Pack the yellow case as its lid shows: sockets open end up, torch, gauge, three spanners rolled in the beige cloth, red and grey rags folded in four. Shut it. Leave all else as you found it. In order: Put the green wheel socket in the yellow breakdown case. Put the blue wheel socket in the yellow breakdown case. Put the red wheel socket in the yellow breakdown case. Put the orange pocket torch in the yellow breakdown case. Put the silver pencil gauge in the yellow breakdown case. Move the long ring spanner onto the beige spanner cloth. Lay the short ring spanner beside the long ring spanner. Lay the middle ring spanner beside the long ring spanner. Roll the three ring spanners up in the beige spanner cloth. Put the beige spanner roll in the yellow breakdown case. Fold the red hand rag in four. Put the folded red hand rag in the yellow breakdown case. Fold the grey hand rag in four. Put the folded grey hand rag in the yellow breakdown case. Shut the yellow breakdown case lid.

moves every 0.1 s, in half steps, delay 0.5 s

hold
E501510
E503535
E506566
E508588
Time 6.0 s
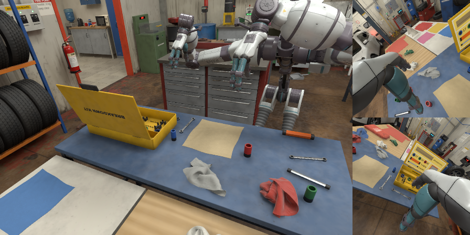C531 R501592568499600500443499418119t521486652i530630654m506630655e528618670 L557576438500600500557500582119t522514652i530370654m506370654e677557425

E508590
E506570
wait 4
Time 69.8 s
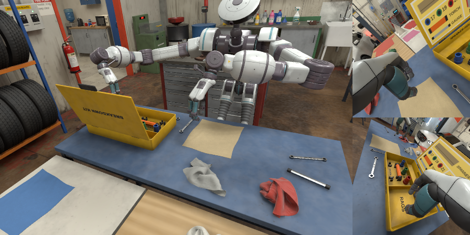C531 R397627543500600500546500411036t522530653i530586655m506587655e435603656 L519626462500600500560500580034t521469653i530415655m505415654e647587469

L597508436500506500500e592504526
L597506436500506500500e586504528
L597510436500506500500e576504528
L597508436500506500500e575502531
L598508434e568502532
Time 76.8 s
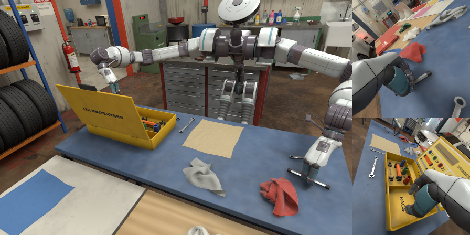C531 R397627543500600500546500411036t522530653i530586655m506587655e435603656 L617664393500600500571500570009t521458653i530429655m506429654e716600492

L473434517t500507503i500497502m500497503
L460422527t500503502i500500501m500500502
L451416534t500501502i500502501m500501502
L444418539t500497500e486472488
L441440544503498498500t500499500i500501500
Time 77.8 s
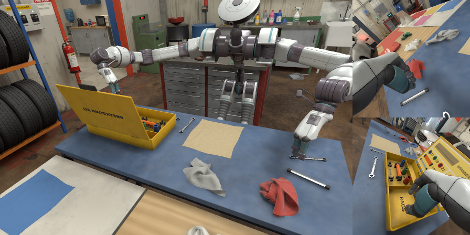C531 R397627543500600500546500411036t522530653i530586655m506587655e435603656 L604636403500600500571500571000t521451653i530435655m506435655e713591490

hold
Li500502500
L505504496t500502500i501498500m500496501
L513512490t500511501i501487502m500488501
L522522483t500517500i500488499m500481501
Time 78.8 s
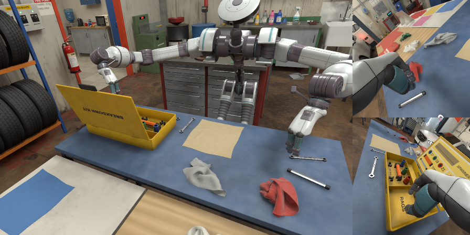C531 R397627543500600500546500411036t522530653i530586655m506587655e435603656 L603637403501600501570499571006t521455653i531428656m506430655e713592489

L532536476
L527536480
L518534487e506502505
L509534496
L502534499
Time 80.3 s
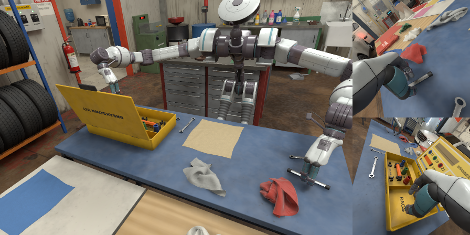C531 R397627543500600500546500411036t522530653i530586655m506587655e435603656 L617663393500600500571500570030t522467653i530417655m506417655e716599492

Li499500500
hold
Lt500500501i499499500
Li500499500
L503508500498500501500
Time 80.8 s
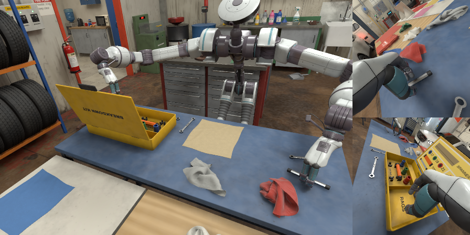C531 R397627543500600500546500411036t522530653i530586655m506587655e435603656 L617664393500600500571501571030t521467653i530417655m506417655e716600492

L503508500495500504500
L503506500493500508500t500501500
L503506500493500508500
L501506502494500505500t500501500
L500506500
hold
Lt500502500
Lt499500500i500501500m500501500
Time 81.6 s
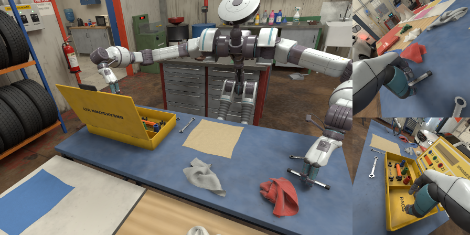C531 R397627543500600500546500411036t522530653i530586655m506587655e435603656 L617664393497600497571504570030t522467653i530416655m506417655e718600494

Lt500495500i500505500m500505500
hold
Li500505500m500505500
Lt500495500i500505500m500506500
Lt499495500i500505500
Lt499494500i500505500m500506500
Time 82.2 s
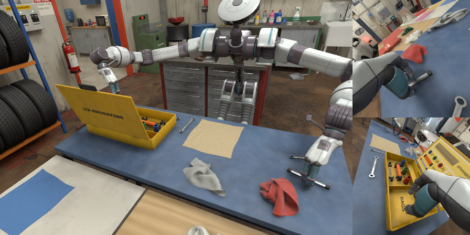C531 R397627543500600500546500411036t522530653i530586655m506587655e435603656 L618663393496600495571506570029t522467653i530418655m506418655e719600494

Lt500494500i500506500m500506500
Lt500493500i500506500m500506500
Lt500498499i500506499m500501499
Lt500495498i500502499m500502499
Lt501491497i500503498m500503498
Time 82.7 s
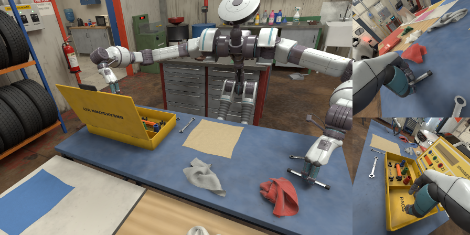C531 R397627543500600500546500411036t522530653i530586655m506587655e435603656 L618663393496600495571506570016t522462654i530425655m506426655e719600495

Lt501487497i500505498
Lm501504498
Lt501488497
Lt500492498i500504499m501503499
Lm500503499
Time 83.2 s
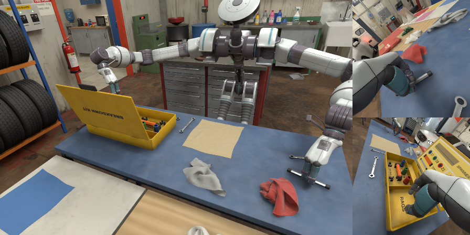C531 R397627543500600500546500411036t522530653i530586655m506587655e435603656 L618663393496600495571507570010t521460654i530429655m505430655e719600495

hold
L499504498
L499500498
L499496498
L500490500
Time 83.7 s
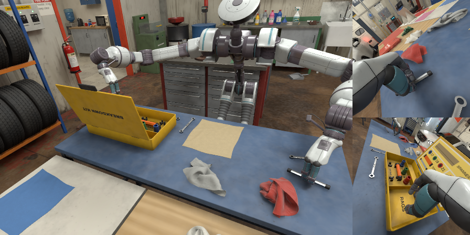C531 R397627543500600500546500411036t522530653i530586655m506587655e435603656 L618663393496600495571507570009t521459654i530429655m506430655e719600495

L500486500
L500482500i500504499m500503499
L500486500
L500490500t501497499i500502499
Lt500504502i500498501m500499501
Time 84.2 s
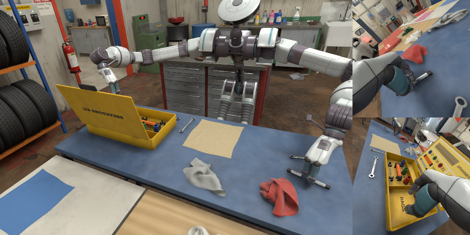C531 R397627543500600500546500411036t522530653i530586655m506587655e435603656 L617663393496600495571507570007t521457653i530430655m506430655e719600495

L500498500t500501502i500501501m500503501
Lt500499501i500502501
Lt500495500m500503500
Lt500498499i500501499
Lt500503500i500494501m500501498
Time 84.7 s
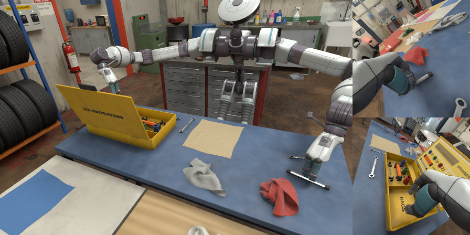C531 R397627543500600500546500411036t522530653i530586655m506587655e435603656 L617659393495600495571507570000t522451652i530434653m506433654e719599495

Lt499519503i500475504m501510485
Lt499538504i496462504m502516463
Lt501546501i495449498m502511452
Lt501541497i494467497m501499457
Lt501529495i495475494
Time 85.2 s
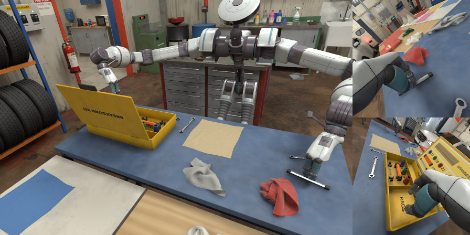C531 R397627543500600500546500411036t522530653i530586655m506587655e435603656 L617659393495600495571507570000t522451653i530433655m506436654e719599495

hold
Li498494498m500499497
Lt500503499
hold
hold
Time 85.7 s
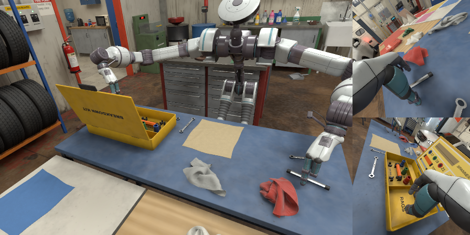C531 R397627543500600500546500411036t522530653i530586655m506587655e435603656 L617659393495600495571507570068t522502655i524379656m508448599e719599495

L500500500502500499500t500493501i500504501
L500498500503498498500t500489502i500508502
L500498500505496496500t500487501i500510501
L502496499506496495500t499488500i499508499
L500498500506498495500t499490500i499507499
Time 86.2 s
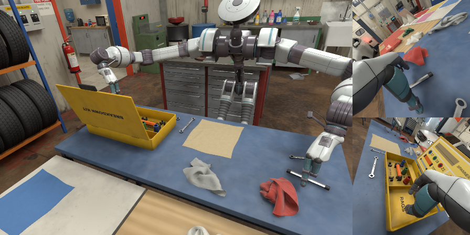C531 R397627543500600500546500411036t522530653i530586655m506587655e435603656 L617659393495600495571507570085t522514652i522371653m508446593e719599495

L499496498504498495500t500490500i500507499
Lt500491499i500508500
Lt501490493i500510496
Lt502490487i501510491
Lt502490483i502510485
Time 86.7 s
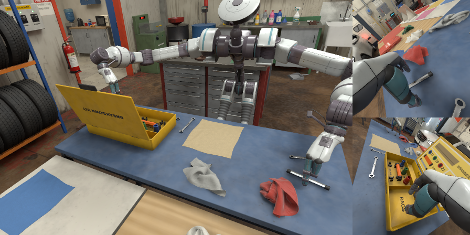C531 R397627543500600500546500411036t522530653i530586655m506587655e435603656 L618659393499600499569502572060t521496653i521386655m508446593e717599493

Li503509484
Lt501494492i503509490
Lt501492497i502509496
Lt500492498i501509499
Lt500492499i501506499
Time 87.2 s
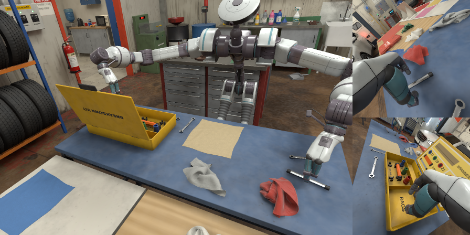C531 R397627543500600500546500411036t522530653i530586655m506587655e435603656 L618659393500600500569500572035t523480641i523403646m508446593e717599493

Lt500504500i500501499m500500499
Lt500501499i500504499m500500497
Lt500501500i500501501m500499500
Lt500497500i500501501m500500501
Lt500496500
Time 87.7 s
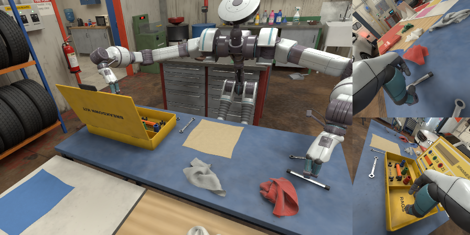C531 R397627543500600500546500411036t522530653i530586655m506587655e435603656 L618659393500600500569500572019t524470634i526415635m508446593e717599493

Lt500499499i500501499m501500500
Lt500497499i500503498m500500497
Lt500498500i500499500m500499500
L498500501m500500501
hold
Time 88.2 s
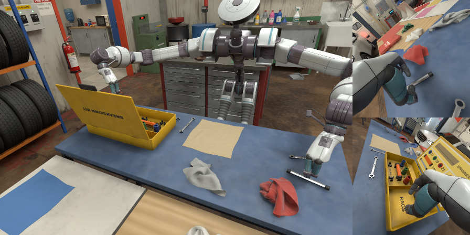C531 R397627543500600500546500411036t522530653i530586655m506587655e435603656 L618659393500600500569500572017t524469633i526418635m508446593e717599493

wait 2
L500506500e499494498
L500514497
L499520496500498500500
L496526495
L496528495500498500500
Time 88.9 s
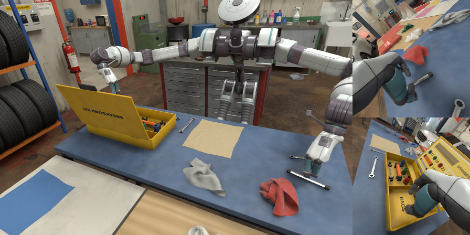C531 R397627543500600500546500411036t522530653i530586655m506587655e435603656 L618659393500600500569500572014t524466633i526417635m509446593e717599493

L498528497500498500500
L499522498
L499516498
L499514498
L500514500
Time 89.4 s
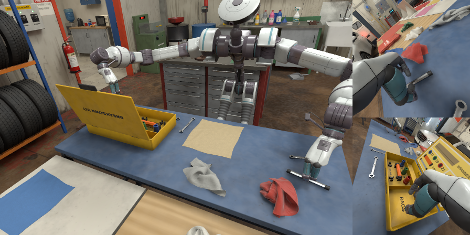C531 R397627543500600500546500411036t522530653i530586655m506587655e435603656 L617663392500600500568500573014t524466633i526417635m509446593e716599492

L500510500
L500506500
hold
L500502500
hold
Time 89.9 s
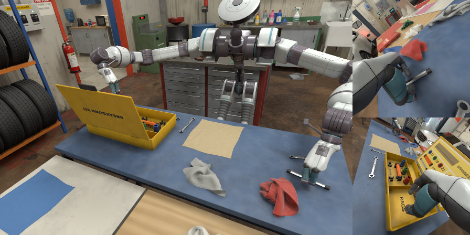C531 R397627543500600500546500411036t522530653i530586655m506587655e435603656 L617668392500600500568500574014t524466633i526417635m509446593e715601492

hold
Lt500497500i500503500
Lt500496500i500505500
Lt500496500
Li501504500
Li501504500
Lt500499500i501504500
Lt500498500i500504501
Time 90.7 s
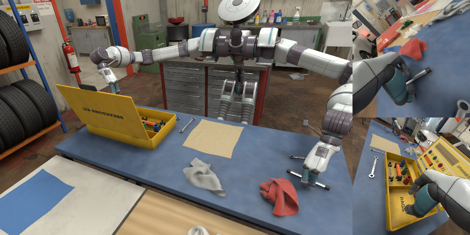C531 R397627543500600500546500411036t522530653i530586655m506587655e435603656 L617669392500600500568500574011t524464633i526420635m509446593e715602492

Lt500497500i500504501
Lt500496500i500504501
Lt500500499i500501500
Lt500498499i500502499m500500498
Lt500498498i500502498m500501496
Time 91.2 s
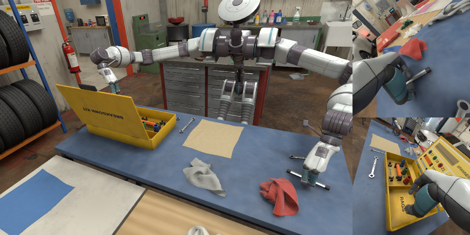C531 R397627543500600500546500411036t522530653i530586655m506587655e435603656 L617669392500600500568500574005t524461633i527426635m509446593e715602492

Lt500496499i500504499
Lm500500496
Lm500500496
Lm500500496
Lm500500496
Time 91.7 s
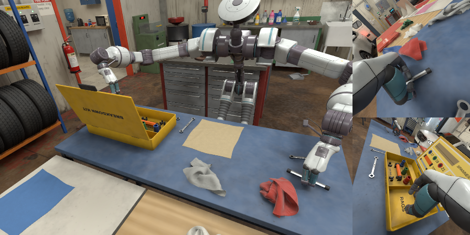C531 R397627543500600500546500411036t522530653i530586655m506587655e435603656 L617669392500600500568500574003t524460633i527428635m509446592e715602492

L500500500
L500496500m500500497
L500492500
L500486500i501503498m500499498
L500482500
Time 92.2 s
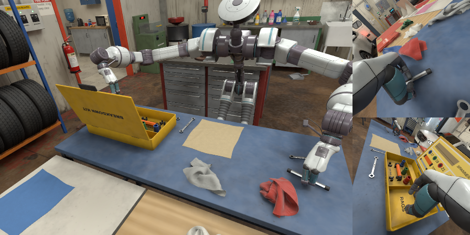C531 R397627543500600500546500411036t522530653i530586655m506587655e435603656 L617669392500600500568500574002t524460633i527429635m509446585e715602492

L498482501
L498482501
L500484500
L502484499
L500488500
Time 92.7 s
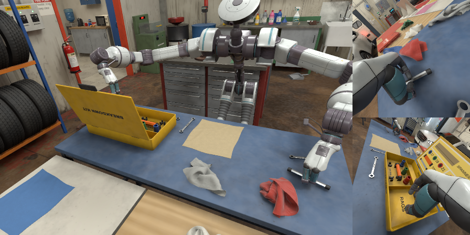C531 R397627543500600500546500411036t522530653i530586655m506587655e435603656 L617667392500600500568500574002t524460633i527429635m509445582e715601492

L500492500
L500496500
hold
hold
hold
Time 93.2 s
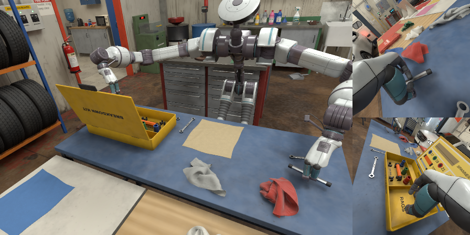C531 R397627543500600500546500411036t522530653i530586655m506587655e435603656 L617663392500600500568500574002t524460633i527429635m509445581e715600492

L498492501
L495482504
L489468506t502496499m500500499e502482499
L486458508
L484448512
L482446513
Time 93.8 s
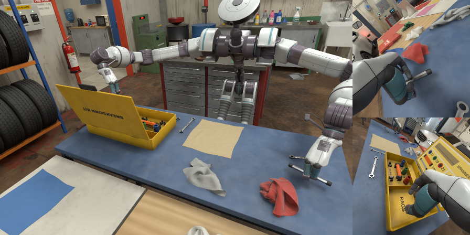C531 R397627543500600500546500411036t522530653i530586655m506587655e435603656 L617662392500600500568500574002t524460633i527429635m509445581e715600492

L481446514
L476450518
L461460529503502500500
L447470539500504500500
L432480553500506500500e484492489
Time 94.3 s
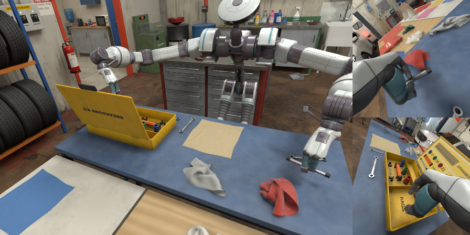C531 R397627543500600500546500411036t522530653i530586655m506587655e435603656 L614652394500600500568500574002t525459634i527428635m509445580e715597492

L423486560500508500500e480494487
L417490566500508500500e475494483
L417494566502508499500
L417492566503508500500
L416492565501508502500
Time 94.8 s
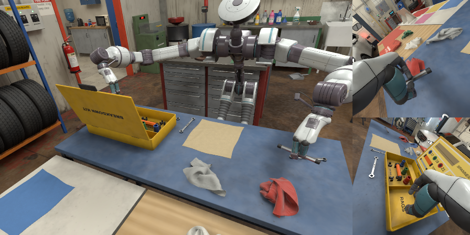C531 R397627543500600500546500411036t522530653i530586655m506587655e435603656 L605642401500600500569500572002t525459634i527428635m509445580e714594490

L417494566501510502500
L417492566500510500500e455498476
L416490565500508500500e452494476
L416490565500508500500e449496475
L417494566501508502500e448502477
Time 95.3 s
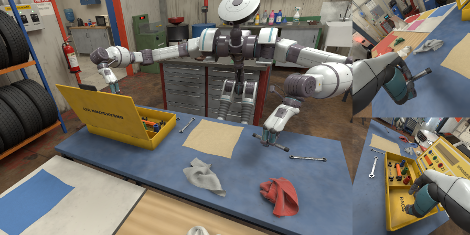C531 R397627543500600500546500411036t522530653i530586655m506587655e435603656 L581639420500600500574500567002t525459634i527428635m509445580e705594485

L417494566501508502500e439502475
L417490566500508500500e438500477
L417490566500508500500e433500477
L416490565500510500500e432500478
L417492566500510500500e427500479
